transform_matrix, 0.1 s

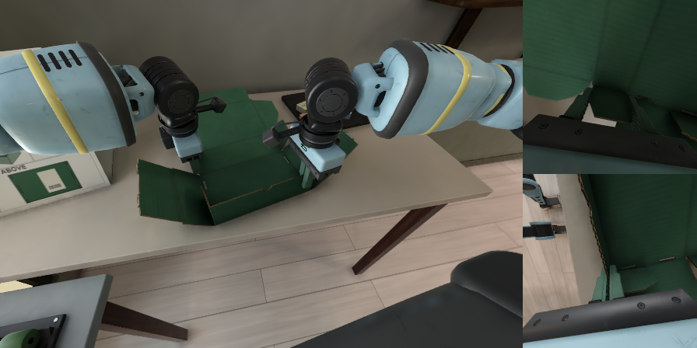R 483 -203 48, 1 0 -100, 99 11 1, 2. L 635 33 46, 27 4 -96, -95 -13 -27, 62. Base. Head -17 48. Camera 234 -23 394, 64 -20 -74, -29 -96 0
right matrix: -0.109 0.994 0.010 0.483 0.994 0.109 -0.002 -0.203 -0.004 0.010 -1.000 0.048; gripper: 0.002
left matrix: 0.138 -0.953 0.271 0.635 -0.990 -0.131 0.043 0.033 -0.006 -0.274 -0.962 0.046; gripper: 0.062
base: 0.000 0.000 0.000
head: -0.298 0.839

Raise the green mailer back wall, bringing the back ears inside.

right matrix: -0.101 0.995 0.007 0.483 0.994 0.101 -0.027 -0.204 -0.027 0.004 -1.000 0.042; gripper: 0.000
left matrix: 0.130 -0.898 0.421 0.622 -0.992 -0.118 0.054 0.031 0.001 -0.424 -0.906 0.049; gripper: 0.072
head: -0.299 0.837
